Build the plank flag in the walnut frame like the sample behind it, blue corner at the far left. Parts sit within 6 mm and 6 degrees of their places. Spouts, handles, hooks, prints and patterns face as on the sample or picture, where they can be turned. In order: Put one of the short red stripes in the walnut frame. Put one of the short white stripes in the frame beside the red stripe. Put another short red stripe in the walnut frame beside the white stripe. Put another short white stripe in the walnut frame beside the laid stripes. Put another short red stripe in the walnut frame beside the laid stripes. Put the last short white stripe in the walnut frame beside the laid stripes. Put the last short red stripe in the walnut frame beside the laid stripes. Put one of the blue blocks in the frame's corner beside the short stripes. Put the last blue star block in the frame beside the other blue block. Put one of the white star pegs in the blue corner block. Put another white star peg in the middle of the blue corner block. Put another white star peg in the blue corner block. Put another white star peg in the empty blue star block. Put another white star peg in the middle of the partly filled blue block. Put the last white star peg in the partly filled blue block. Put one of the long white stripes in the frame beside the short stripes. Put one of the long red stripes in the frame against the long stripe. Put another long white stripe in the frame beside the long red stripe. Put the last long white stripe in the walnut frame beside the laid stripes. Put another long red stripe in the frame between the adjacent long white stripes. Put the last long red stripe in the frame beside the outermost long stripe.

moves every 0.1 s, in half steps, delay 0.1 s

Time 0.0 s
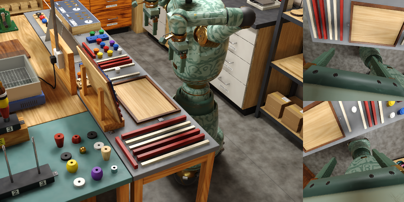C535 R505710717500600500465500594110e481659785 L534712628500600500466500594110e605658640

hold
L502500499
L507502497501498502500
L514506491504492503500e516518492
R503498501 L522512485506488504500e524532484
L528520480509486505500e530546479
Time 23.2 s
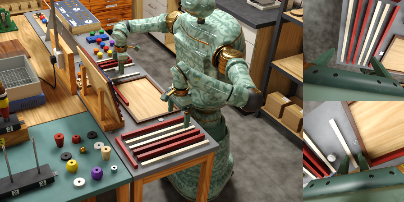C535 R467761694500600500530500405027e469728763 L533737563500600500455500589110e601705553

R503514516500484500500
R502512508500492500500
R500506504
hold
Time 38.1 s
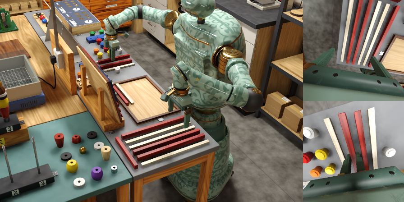C535 R452765739500600501547501411015e492717799 L533737563500600500455500589110e601705553

R507466481501512502500
R512478461500524500500
R517490443499532498500
R519494438500534500500
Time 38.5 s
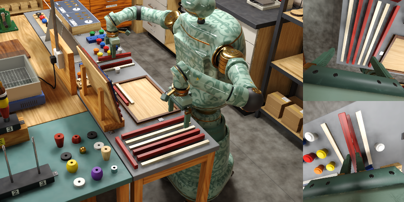C535 R454760733500600501535501406015e489718796 L533737563500600500455500589110e601705553

R521498437500536500500
R520498435500538500500
R520498435499538498500
R520498435497536499500
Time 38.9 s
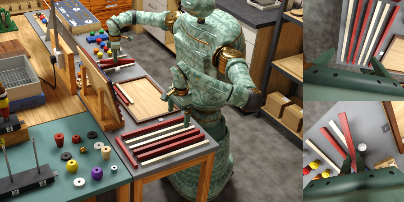C535 R458759719500600501509501400015e480721787 L533737563500600500455500589110e601705553

R521500437498536501500
R521500437500538500500
R520498435500538500500
R520498435500538500500
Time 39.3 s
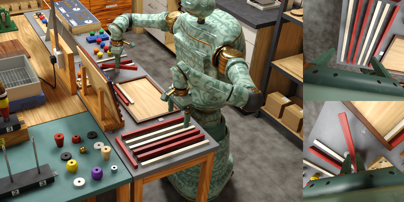C535 R463759705500600501482501402015e473722776 L533737563500600500455500589110e601705553

R522498436500538500500
R522498436497536499500
R520498435497536499500e479498439
R521498437500538500500e480496436
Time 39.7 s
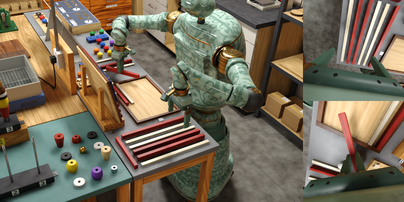C535 R467759691500600500455500410015e467720763 L533737563500600500455500589110e601705553

R521498437500538500500
R520498435498536501500
R521498437498536501500
R521498437499536498500
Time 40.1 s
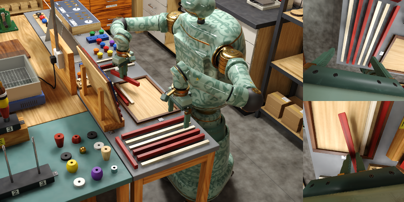C535 R471759677500600500433500426015e463718749 L533737563500600500455500589110e601705553

R521498437499536498500
R521500437500536500500
R517506447498530501500
R511512468498518501500
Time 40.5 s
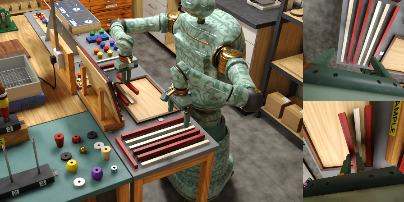C535 R476759664501600501415501447015e462715735 L533737563500600500455500589110e601705553

R505514487498510501500e503516488
R504508494
R503504496500502500500
hold
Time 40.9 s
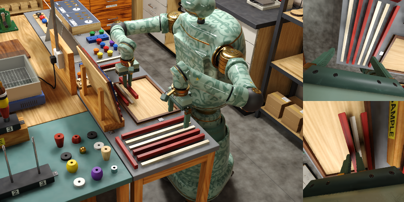C535 R477762660500600500412500453015e463717730 L533737563500600500455500589110e601705553

hold
hold
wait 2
R501510502
R499522503
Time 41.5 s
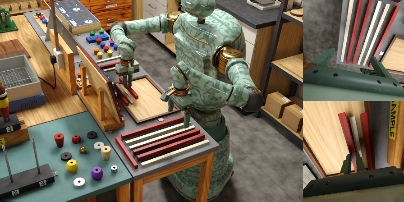C535 R477762660500600500412500453015e463717730 L533737563500600500455500589110e601705553

R498528501
R497526499
R490516498
R483506497
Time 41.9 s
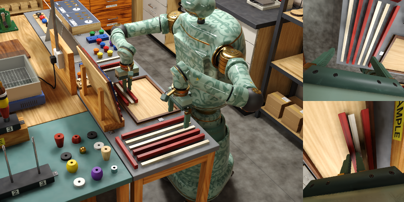C535 R476768660500600500412500453015e463721730 L533737563500600500455500589110e601705553

R480500496
R482500495
R490500498
hold
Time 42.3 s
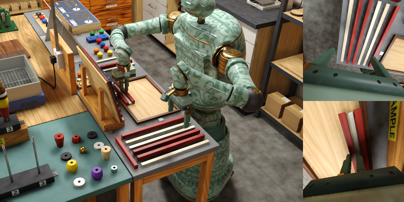C535 R472769659501600500412501453015e464721730 L533737563500600500455500589110e601705553

R499500503
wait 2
R498502501500500500510
R498500501500500500505
R499500503
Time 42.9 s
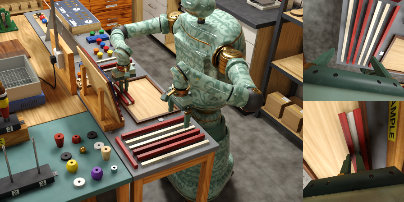C535 R472769659500600500412500453021e464722730 L533737563500600500455500589110e601705553

hold
R503496501
R502490499
R500484500
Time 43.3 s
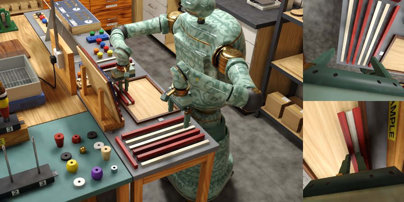C535 R472769659500600500412501453020e464722730 L533737563500600500455500589110e601705553

R501480502
R501474506500502500507
R498466514500506500500
R494470534500516500500
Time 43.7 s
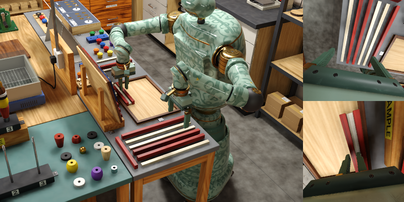C535 R472765660500600500411500454023e463718731 L533737563500600500455500589110e601705553

R490484558500528500500e496488557
R485496576500536500500
R485500580500538500500
R485500580502540499500
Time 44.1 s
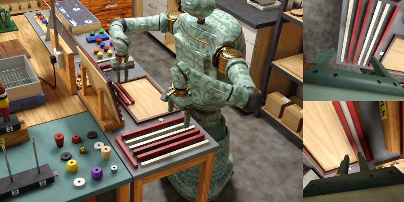C535 R470761671500600500404500471027e462715742 L533737563500600500455500589110e601705553

R485500580502540499500
R485500580502538499500
R485500580500538500500
R485500580500538500500
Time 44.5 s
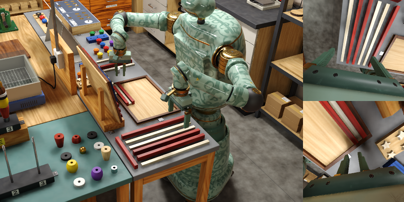C535 R466761688500600500400500500027e465712760 L533737563500600500455500589110e601705553

R485500580502540499500
R485500580502540499500
R485500580500538500500
R484500581500538500500
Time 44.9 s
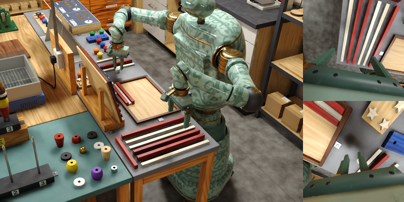C535 R463761705500600500404500529027e472711776 L533737563500600500455500589110e601705553

R483500579502538499500
R484500578502538499500
R485502580502538499500
R485500580500538500500
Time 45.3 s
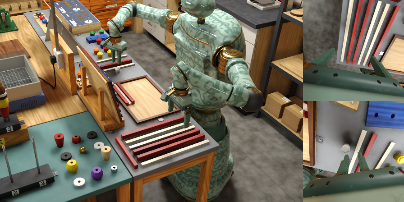C535 R459761722501600500416501555027e482709790 L533737563500600500455500589110e601705552

R485500580500540500500
R485500580501540502500
R485500580503538501500
R488504568502532499500
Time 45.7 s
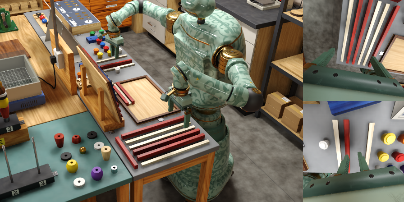C535 R456762739500600499436501577027e493708801 L533737563500600500455500589110e601705552

R491512546500522500500
R495514527500514500500
R498508514
R498504505
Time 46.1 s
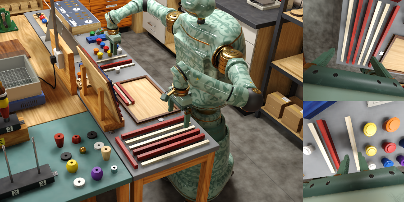C535 R453764750500600499451501587027e500707805 L533737563500600500455500589110e601705552

hold
R500500500500502500500
hold
hold
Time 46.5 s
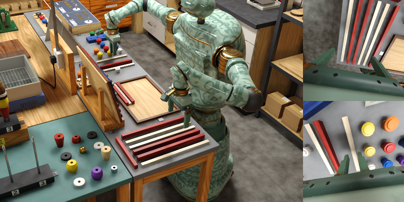C535 R453764751501600499452501588027e500707805 L533737563500600500455500589110e601705553

hold
R501508502
R501518502501500502500
R501528502
R500532500
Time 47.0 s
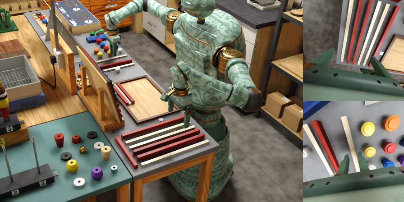C535 R453766751500600500453500588027e500707806 L533737563500600500455500589110e601705553

R500528500
R503522501
R503512501
hold
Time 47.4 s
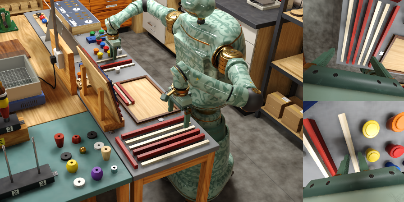C535 R453772751500600500453500588027e500708805 L533737563500600500455500589110e601705553

R500500500
R500500500500500500473
hold
hold
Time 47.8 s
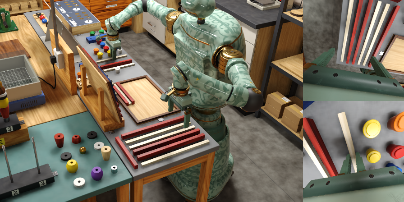C535 R453773751500600500453500588015e500708805 L533737563500600500455500589110e601705553

hold
R500498500
R500492500
R500484500
R502476499
R502468499
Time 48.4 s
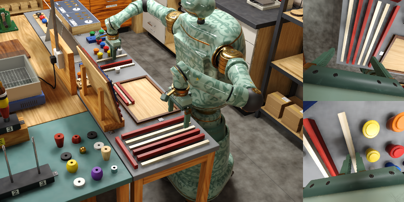C535 R453772751500600500453500588015e500708805 L533737563500600500455500589110e601705553

R501462497500498500500
R504460489502494499500
R510470466502482499500
R517484443500472500500
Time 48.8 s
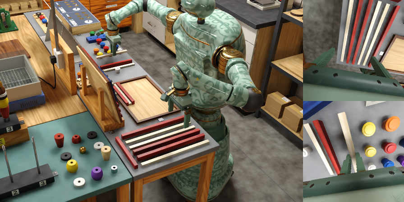C535 R453764750500600500451500587015e500707805 L533737563500600500455500589110e601705553

R520494431500466500500
R521498428499464498500
R521498428499464498500
R523498427498462501500
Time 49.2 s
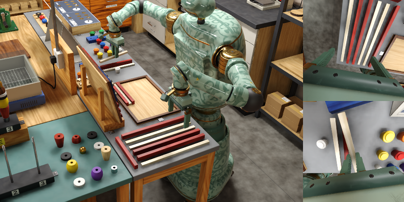C535 R457762736500600501432500573015e491709799 L533737563500600500455500589110e601705552

R523498427498462501500e454502455
R523500427500464500500
R523500427500464500500
R523500427497464499500
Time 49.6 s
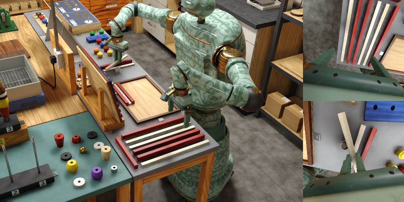C535 R462762721500600501414500552015e481710790 L533737563500600500455500589110e601705553

R522498425497464499500
R521498428500464500500
R521498428500464500500
R523498427498464501500
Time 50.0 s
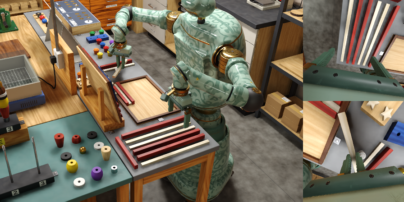C535 R467762705500600501404500527015e472712776 L533737563500600500455500589110e601705553

R523500427498464501500
R523500427499462498500
R523498427499462498500
R521498428498464501500
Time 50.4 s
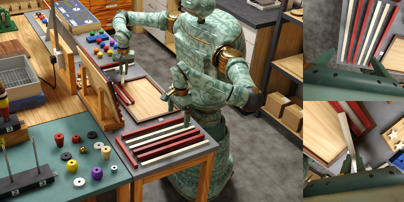C535 R471762689501600501400501499015e465713760 L533737563500600500455500589110e601705553

R521498428498464501500
R521498428498464501500
R523500427498464501500
R523502431500466500500
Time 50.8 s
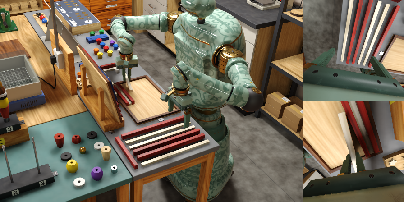C535 R476762673500600500404501472015e463714743 L533737563500600500455500589110e601705553

R517508452500476500500
R509514473498486501500
R504512489
R500506496499498498500
